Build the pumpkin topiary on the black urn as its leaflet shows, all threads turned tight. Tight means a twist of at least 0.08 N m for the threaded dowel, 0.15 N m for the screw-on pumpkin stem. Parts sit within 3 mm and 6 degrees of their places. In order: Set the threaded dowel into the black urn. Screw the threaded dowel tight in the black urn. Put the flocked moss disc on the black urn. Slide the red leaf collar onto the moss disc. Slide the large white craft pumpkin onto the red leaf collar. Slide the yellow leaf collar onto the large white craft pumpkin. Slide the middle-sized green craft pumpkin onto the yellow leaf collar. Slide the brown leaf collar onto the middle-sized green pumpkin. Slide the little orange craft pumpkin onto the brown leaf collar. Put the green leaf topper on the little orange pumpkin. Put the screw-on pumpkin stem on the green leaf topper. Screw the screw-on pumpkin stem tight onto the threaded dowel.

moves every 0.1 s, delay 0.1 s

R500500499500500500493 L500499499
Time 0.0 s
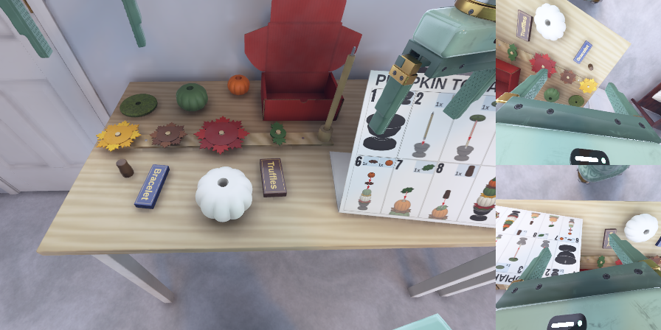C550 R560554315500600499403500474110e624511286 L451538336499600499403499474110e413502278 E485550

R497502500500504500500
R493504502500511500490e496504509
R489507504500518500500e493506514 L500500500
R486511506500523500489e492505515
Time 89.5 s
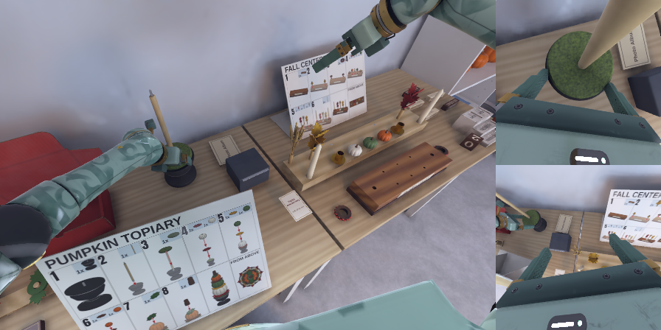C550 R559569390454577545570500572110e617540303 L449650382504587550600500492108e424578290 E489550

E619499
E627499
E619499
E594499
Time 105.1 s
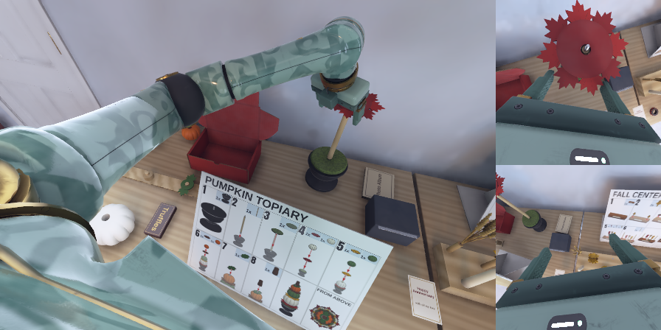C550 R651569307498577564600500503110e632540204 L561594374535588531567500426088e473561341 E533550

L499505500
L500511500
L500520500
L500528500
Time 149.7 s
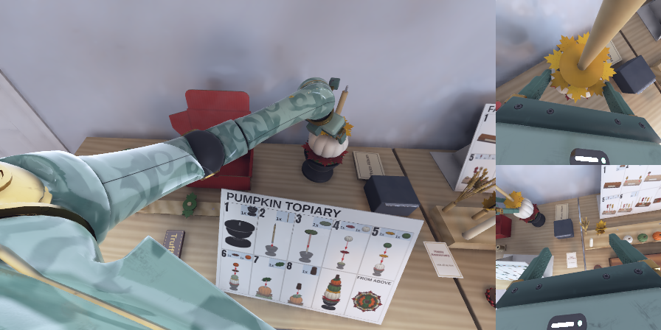C550 R651570307498577564600500503110e632540204 L565625388543582538566501425097e480582328 E533550

L500506499
L499503500
L499501500
hold
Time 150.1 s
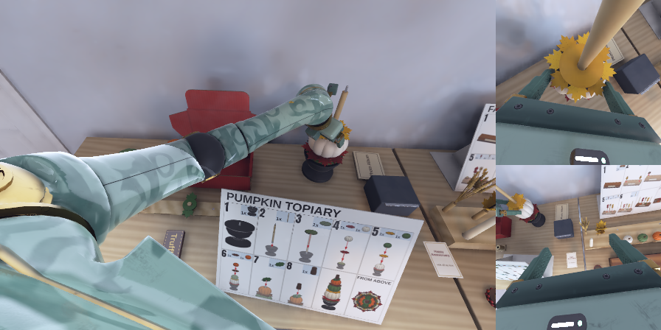C550 R651570307498577564600500503110e632540204 L565628388543582538566501425097e480582328 E533550

hold
L500500500500500500511
L500499500
hold
hold
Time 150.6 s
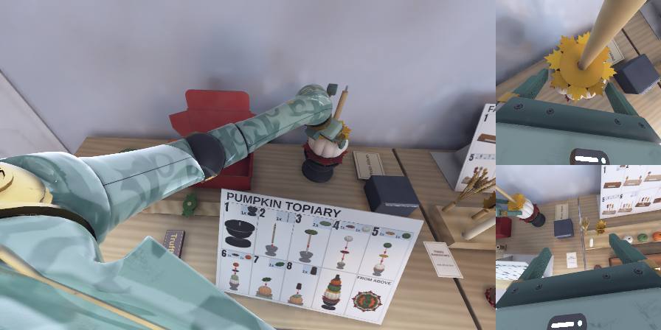C550 R651570307498577564600500503110e632540204 L565628388543582538566501425108e480582328 E533550

hold
hold
L497494497
L491485492
L486479489
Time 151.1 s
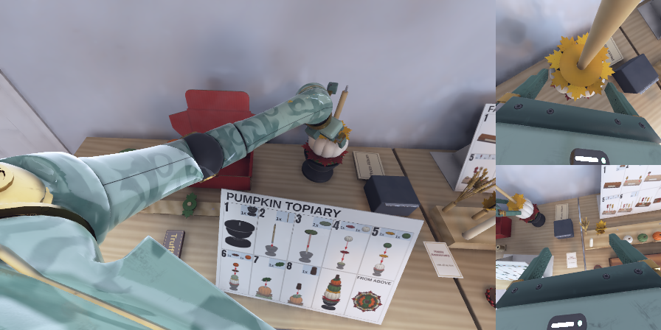C550 R651570307498577564600500503110e632540204 L564626387543582538566501425108e479583328 E533550

L482476488500499500500
L476482491500497500500
L466493496500493500500
L457502500501490500500e467515495
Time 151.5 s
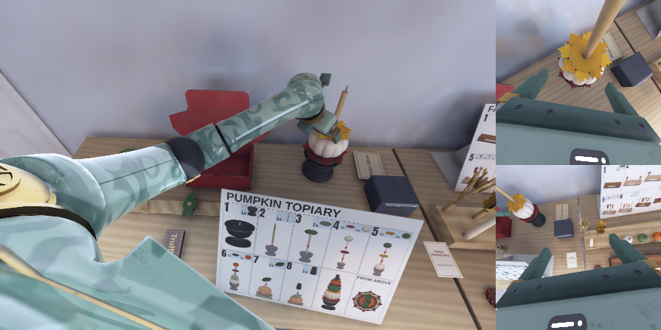C550 R651570307498577564600500503110e632540204 L555618383542581540569501427108e470586329 E533550

L452507502502489500500e464516492
L449510503501489500500e461513491
L449510503501489500500
L449510504502488500500
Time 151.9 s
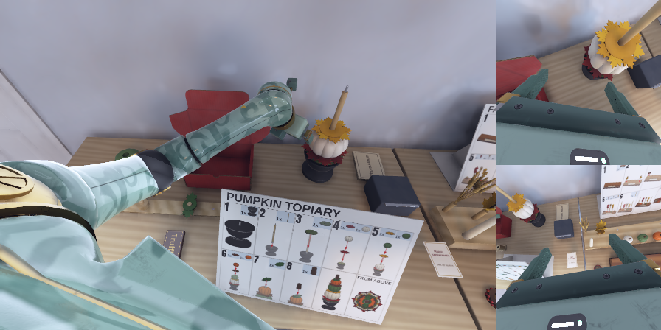C550 R651570307498577564600500503110e632540204 L534621385535580548580502439108e454592326 E533550

L449510503502488500500
L448510503502488500500
L449510503502488500500
L450510503501488500500e466501486
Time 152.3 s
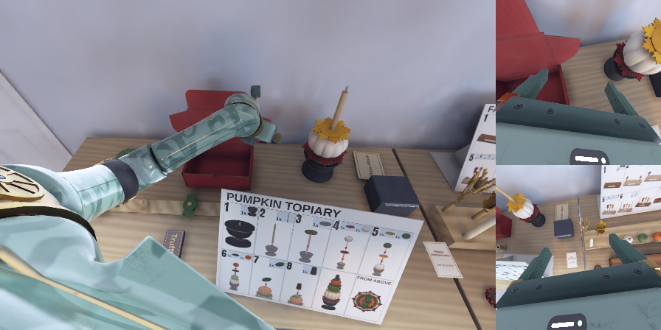C550 R651570307498577564600500503110e632540204 L512625386526578556589503455108e437595322 E533550

L449510503501488500500e467500485
L449510503502488500500e467497485
L449509503502488500500e468494486
L449509503502488500500e469492486
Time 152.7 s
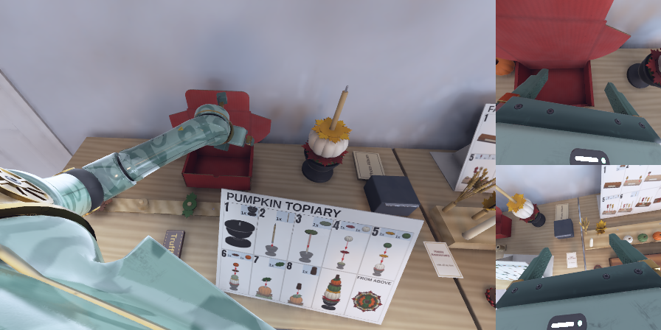C550 R651570307498577564600500503110e632540204 L490629387516577562596503471108e422594316 E533550

L450510502502488500500e471491486
L451510502502489500500e473490486
L450509502502489500500e475489486
L449509502502488500500e477488486
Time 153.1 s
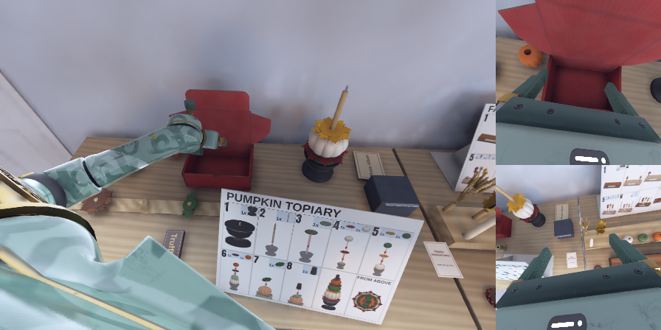C550 R651570307498577564600500503110e632540204 L468634388505575566599503489108e409590309 E533550

L449509502502488500500e479488487
L450510502501488500500e481489487
L450510502501488500500e484491487
L449509502502488500500e486492487
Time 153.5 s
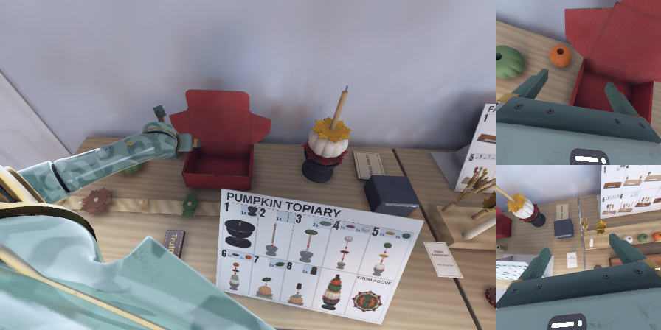C550 R651570307498577564600500503110e632540204 L445638390493574567600503507108e399584304 E533550

L450510502502489500500e487492488
L450509502502489500500e490494489
L449509502502488500500
L450509501502488500500
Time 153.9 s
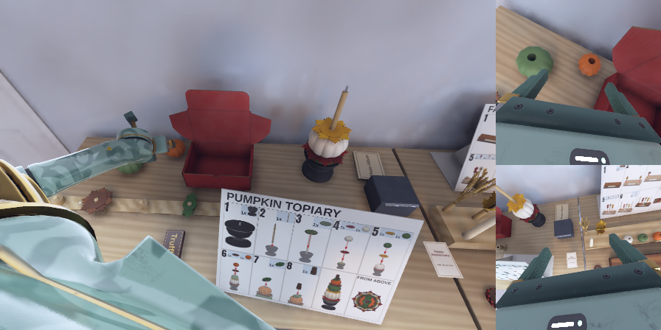C550 R651570307498577564600500503110e632540204 L423642391482572567597502524108e393581298 E533550

L450509501502488500500
L452510502502489500500
L455512502502490500500
L467514503501492500500
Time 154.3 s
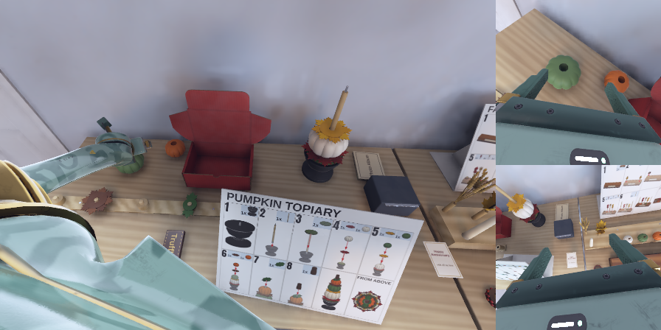C550 R651570307498577564600500503110e632540204 L401647391471570565592500540108e391579295 E533550

L483516505
L494514505
L498508502
L499503500
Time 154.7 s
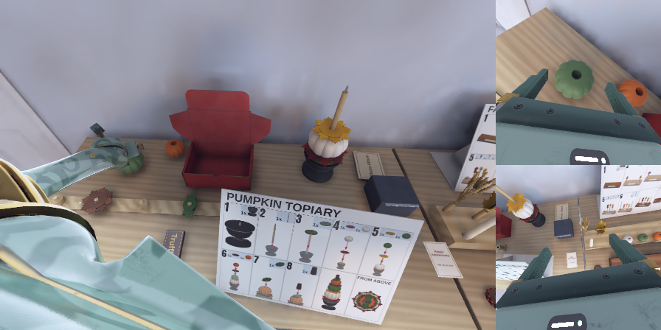C550 R651570307498577564600500503110e632540204 L394653393468570564589500545108e393582296 E533550

L500501500
hold
hold
hold
hold
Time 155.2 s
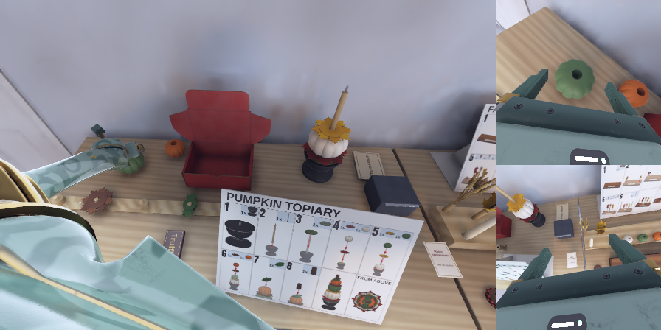C550 R651570307498577564600500503110e632540204 L394654393468570564589500545108e394582297 E533550

L498507500
L497514501
L496517504
L495518507500499500500
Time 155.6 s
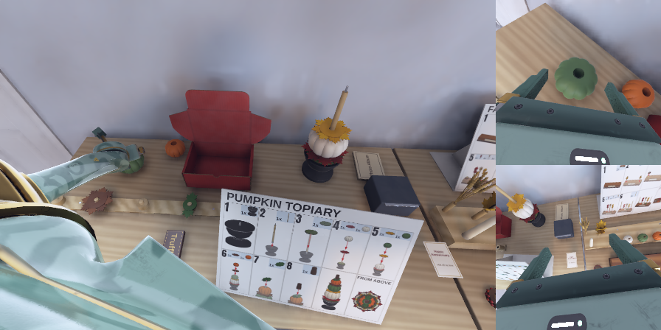C550 R651570307498577564600500503110e632540204 L394658394468570564589500545108e395584297 E533550

L494520509
L494521510
L495519509
L496515507
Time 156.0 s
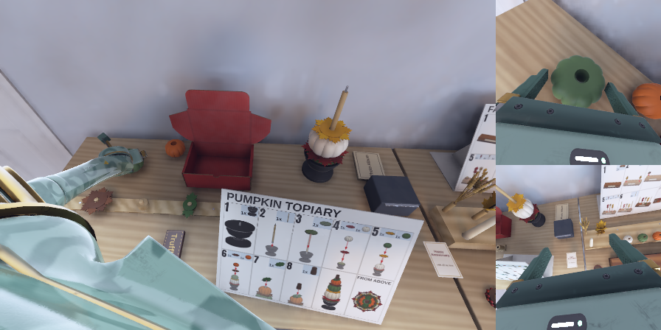C550 R651570307498577564600500503110e632540204 L391667398467570564589500546108e402589302 E533550

L498509504
hold
hold
L500499499500500500478
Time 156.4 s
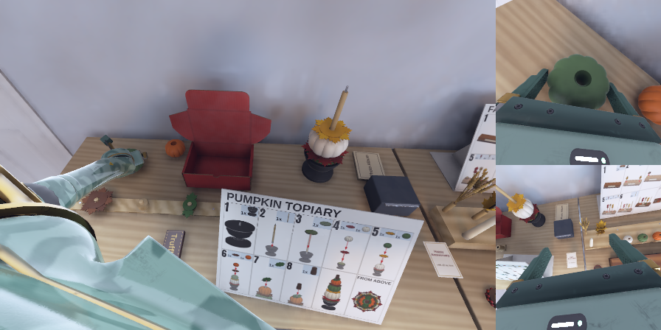C550 R651570307498577564600500503110e632540204 L391670400467570564589500545108e407591305 E533550

hold
L499500500
hold
hold
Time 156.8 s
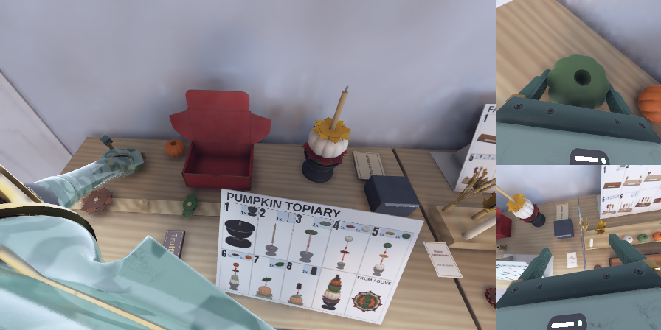C550 R651570307498577564600500503110e632540204 L390670400467570564589500545096e406591305 E533550

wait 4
L500501500
hold
hold
hold
L499491499
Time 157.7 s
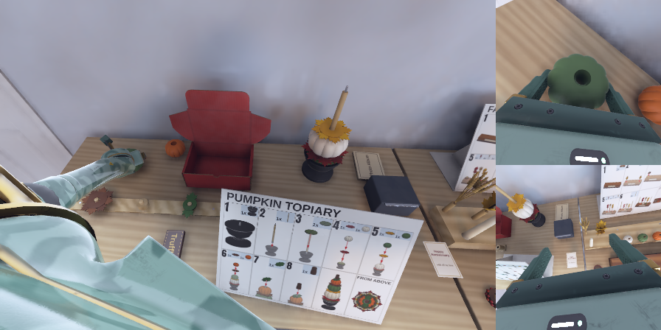C550 R651570307498577564600500503110e632540204 L390670400467570564589500545096e407591305 E533550

L499481499
L500471501e482487492
L501465500
L501458500501503500500
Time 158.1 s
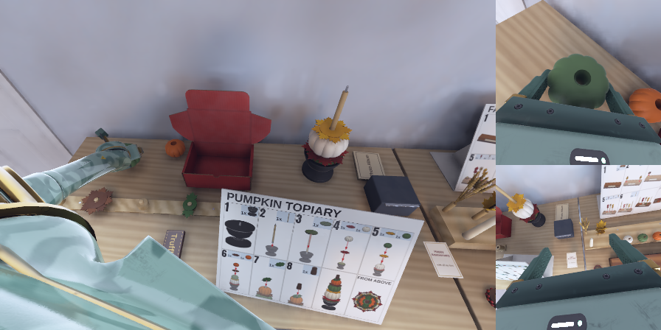C550 R651570307498577564600500503110e632540204 L390661399467570564589500546096e401587303 E533550

L501452501501505500500
L502448501500506499500
L503447500499507499500e475453499
L504447500499507500500e481459496
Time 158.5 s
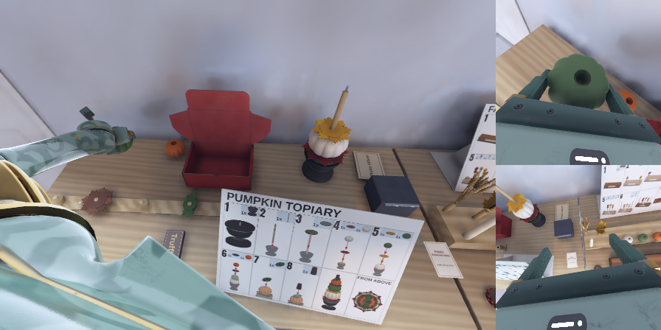C550 R651570307498577564600500503110e632540204 L390640400472569567592499539096e389572301 E533550

L504447501500507500500e485469491
L503447501500507500500e489485486
L501446501500507501500e493499483
L500445501501507501500e496506484
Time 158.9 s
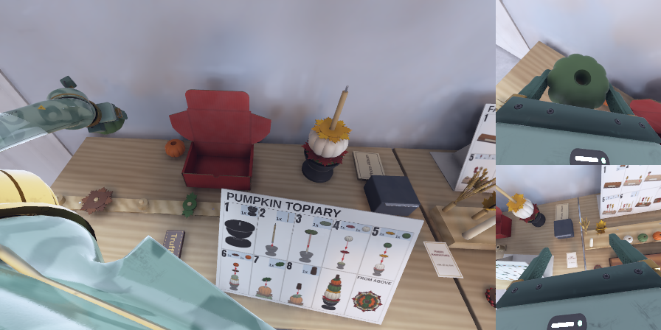C550 R651570307498577564600500503110e632540204 L392617400479570568596500529096e382559297 E533550

L500445501501507500500e498505490
L500446500500507500500e500506494
L500446500500507500500e500501499
L501447500501507500500
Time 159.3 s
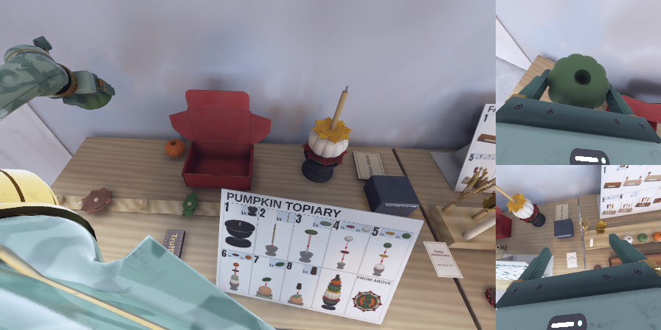C550 R651570307498577564600500503110e632540204 L392594400487570570598500519096e381562292 E533550

L504450500501506500500
L509455500500506500500
L515460500500507500500
L522467499500507500500
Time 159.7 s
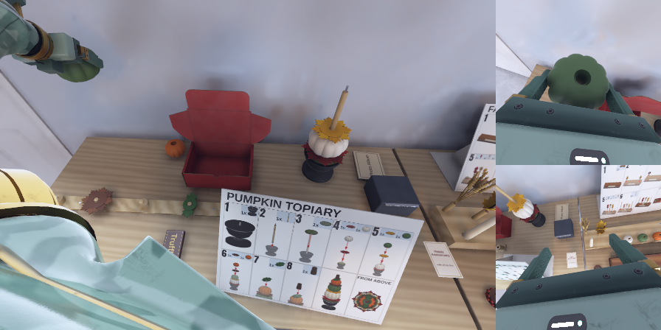C550 R651570307498577564600500503110e632540204 L395574400494570572600500509096e381559294 E533550

L529474499500507500500
L536481499500507500500
L543487499500507500500
L548494499500507500500
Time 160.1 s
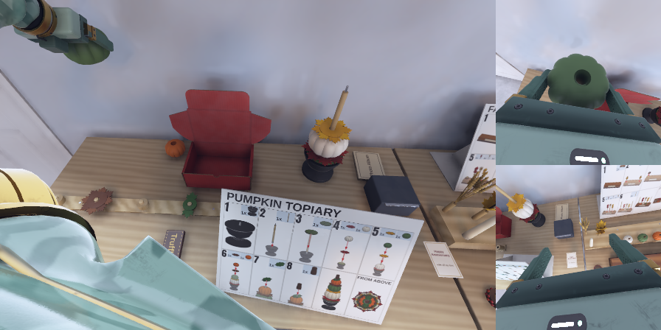C550 R651570307498577564600500503110e632540204 L409564400501570572600500498096e382554299 E533550

L551498499500507499500
L553499498500507499500
L553499498500507500500
L554500498500507500500
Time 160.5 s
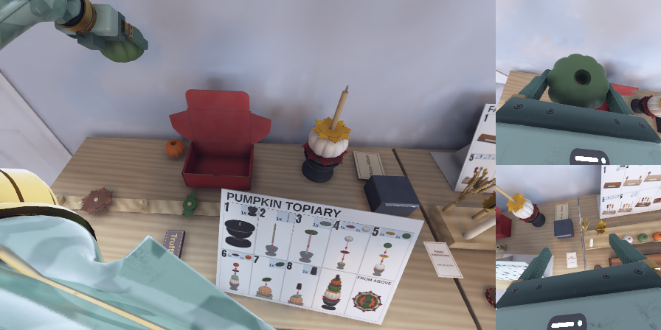C550 R651570307498577564600500503110e632540204 L432563400509570571599500488096e384549306 E533550

L554500498500507500500
L554499498500507500500
L554499498500507499500
L553500498500507499500
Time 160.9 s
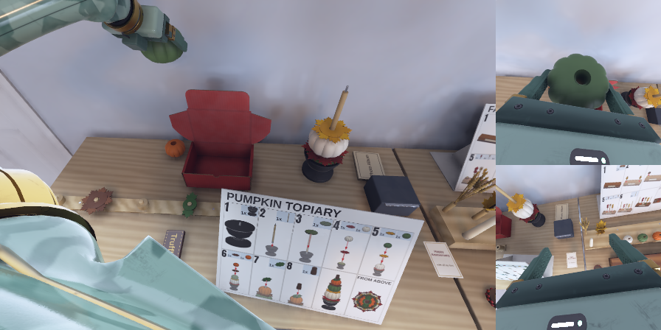C550 R651570307498577564600500503110e632540204 L458563399517570570597500477096e392537318 E533550

L553501498500508500500
L553503498500508500500
L553504498500507500500
L553505498501507499500
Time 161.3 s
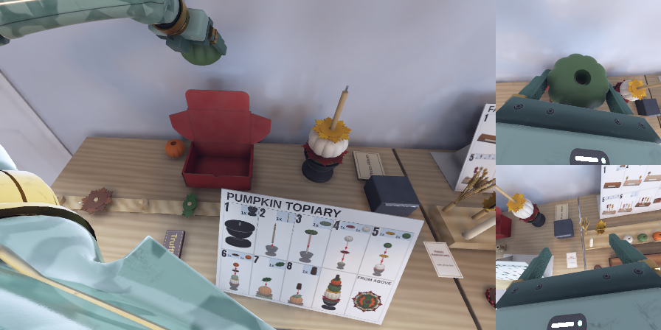C550 R651570307498577564600500503110e632540204 L479564398523570568595500468096e400528326 E533550

L553507497500507499500e537473519
L553508498500507500500e541474518
L552508498500507500500e545477516
L552509498500507499500e545481513
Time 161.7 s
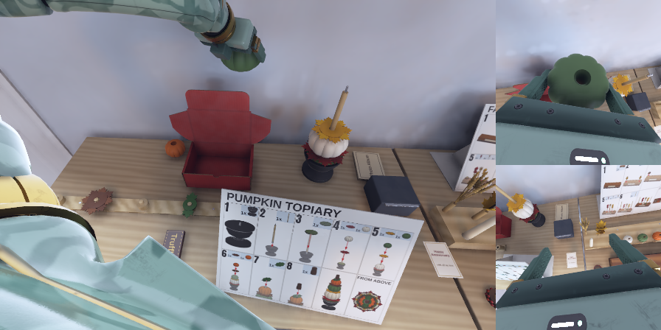C550 R651570307498577564600500503110e632540204 L505569398530570565591500458096e422515337 E533550

L552508498501507499500e544489512
L552508498501507500500
L549508498500507500500
L539506498500506499500
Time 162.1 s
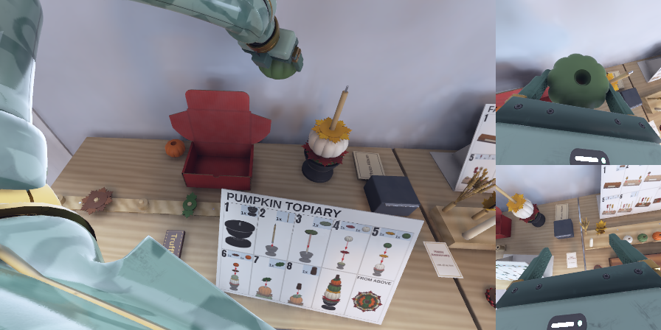C550 R651570307498577564600500503110e632540204 L525573397536570562586500450096e437511341 E533550

L527504498501504499500
L514501500501502499500
L506499500
hold
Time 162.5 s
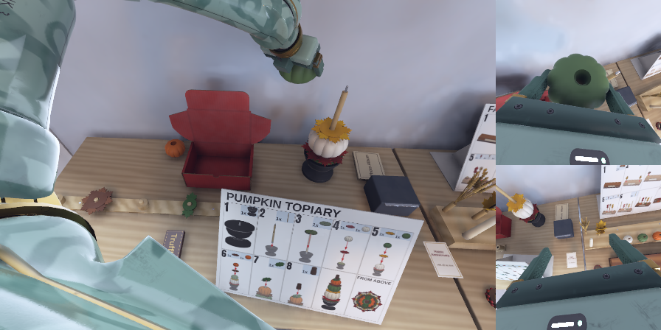C550 R651570307498577564600500503110e632540204 L535575397540569560584499445096e448512342 E533550

L500499500
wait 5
L499498500
hold
hold
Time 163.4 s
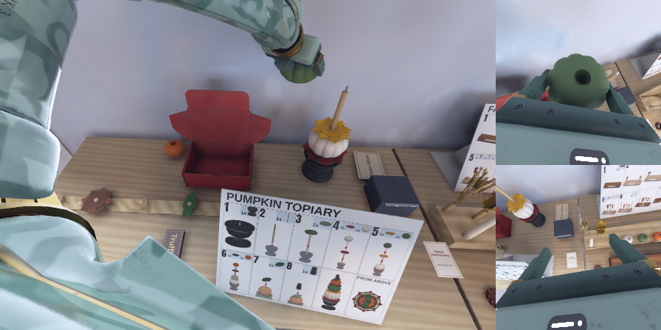C550 R651570307498577564600500503110e632540204 L535574397540569560584499445096e449512342 E533550

hold
L513500499e512504502
L528500499e525507503
L533501498500501500500e525519506
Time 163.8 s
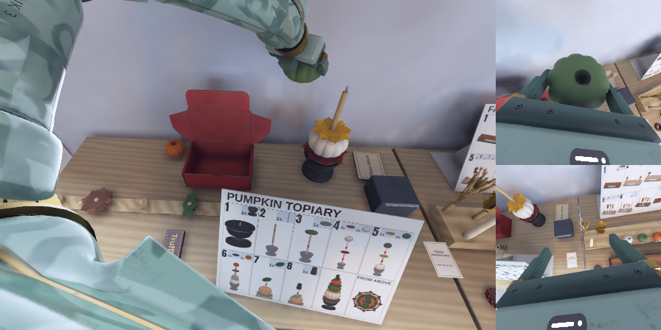C550 R651570307498577564600500503110e632540204 L539574397540569560584499445096e451512343 E533550

L521500498500501500500e514517505
Le504507502
hold
hold
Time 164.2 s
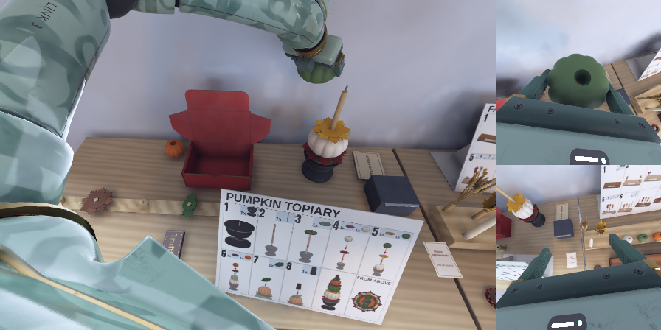C550 R651570307498577564600500503110e632540204 L546575397540570560583500445096e457517344 E533550

hold
hold
hold
L499500499
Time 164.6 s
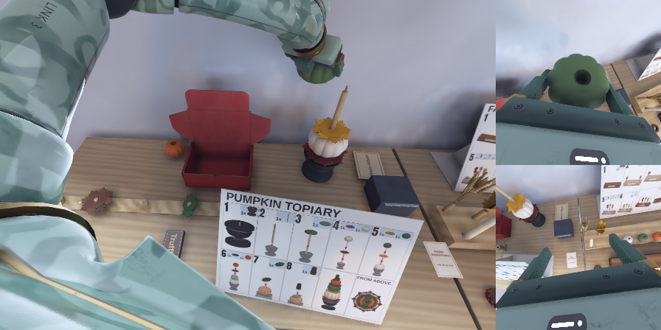C550 R651570307498577564600500503110e632540204 L546575397540570560583500445096e457517344 E533550

L499501499
hold
hold
hold
L499500500
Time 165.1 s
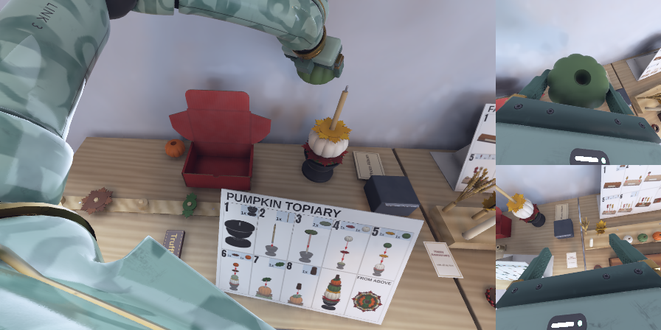C550 R651570307498577564600500503110e632540204 L546575397540570560583500445096e457518344 E533550

L499501500
hold
hold
L500499499
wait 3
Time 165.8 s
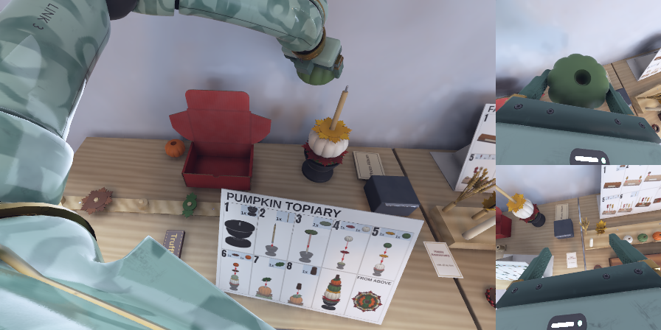C550 R651570307498577564600500503110e632540204 L546576397540570560583500445096e457518344 E533550

L499500499
L499501499
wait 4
L499500499
L499501499
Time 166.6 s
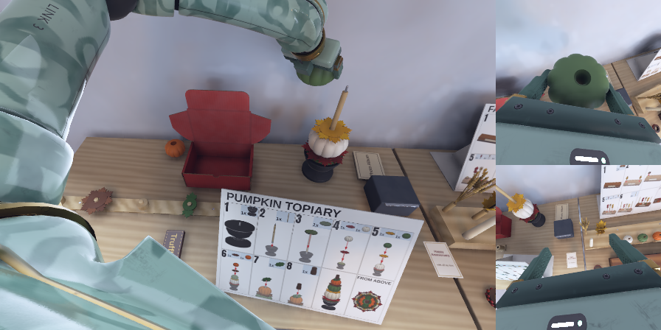C550 R651570307498577564600500503110e632540204 L546576397540570560583500445096e457518344 E533550

hold
L500500500
hold
hold
hold
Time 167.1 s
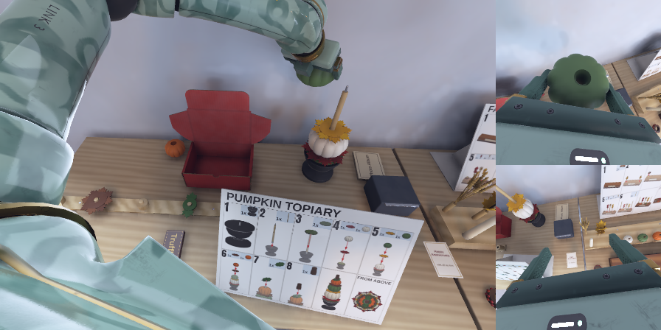C550 R651570307498577564600500503110e632540204 L546577397540570560583500445096e457518344 E533550

hold
L499500499
L499501499
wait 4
L499499500
L496497502
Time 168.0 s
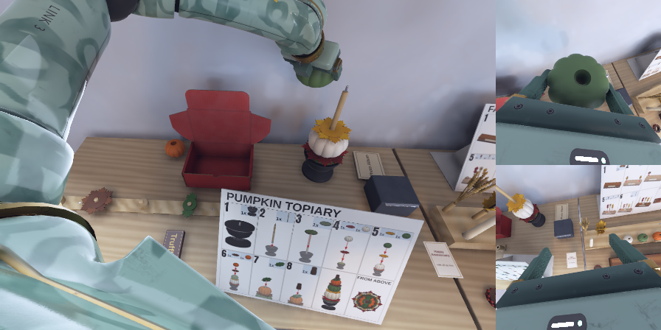C550 R651570307498577564600500503110e632540204 L546577396540570560583500445096e457518344 E533550

L487491506500499500500
L475484511500497500500
L461476515500495500500
L448469518500494500500e462483492
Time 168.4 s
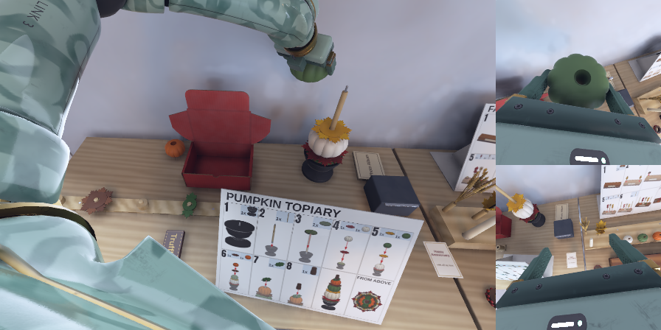C550 R651570307498577564600500503110e632540204 L538572400538569561585500447096e449515343 E533550

L436465518500492500500e453482487
L426464515500491500500e447485483
L421466508500491501500e443491479
L421472500500492501500e442498475
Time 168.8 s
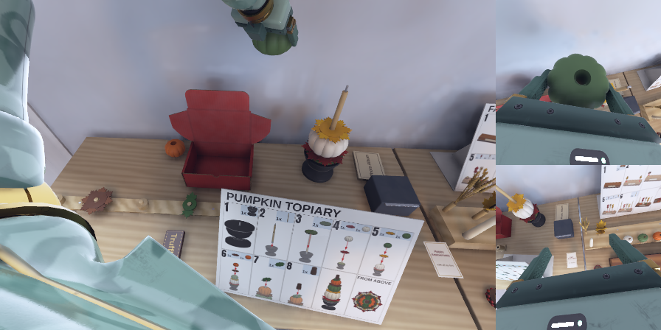C550 R651570307498577564600500503110e632540204 L514559407533569565590499456096e432510339 E533550

L425480493500493501500e444507473
L432488486500494501500e447516472
L443496479e454524474
L457503474499500501500e460531476
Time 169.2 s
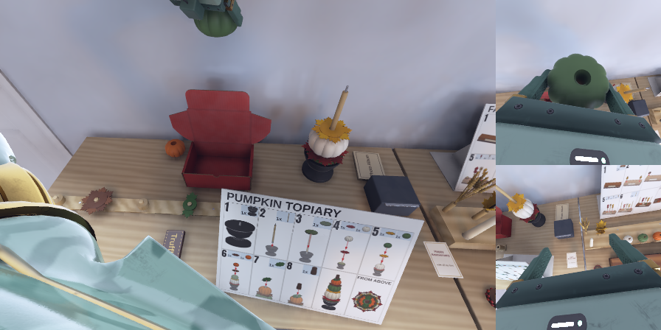C550 R651570307498577564600500503110e632540204 L482550404526569568594500465096e407513327 E533550

L471507472499503501500e470535481
L484510471499505501500e478540486
L496511471500507501500e486540491
L504510472500509501500e492535494
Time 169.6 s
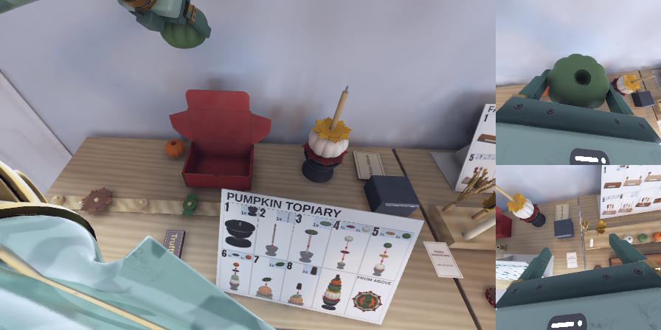C550 R651570307498577564600500503110e632540204 L469553392528569566592499461096e393529319 E533550

Re500500501 L509507474500509501500e497530497
L512505477500509500500e501523500
L512502483500508500500e502514501
L508502489499505500500e503507502
